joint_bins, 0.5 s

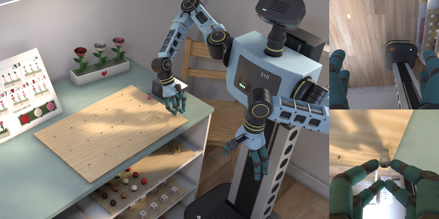R joints 67 117 -106 137 -75 58 -11, 186 -308 848, -14 48 -86, -96 -27 0, 15, tips 19 -15 131, 19 17 131, -19 7 131, -19 -7 131. L joints 125 53 -106 103 -67 98 -42, 447 233 1110, 0 0 -100, 0 -100 0, 112, tips 19 66 131, 19 -66 131, -19 -66 131, -19 66 131. Torso joints 690. Base. Camera 1309 738 2012, -56 -57 -61, -75 66 8

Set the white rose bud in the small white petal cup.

130 138 138 134 135 138 130 1 128 128 128 128 128 128 128 128 128 128 128 128 128 128 128 128 128 128 128 255 128 128 128 128 128 128 128 128 128 128 128 128 128 128 128 128
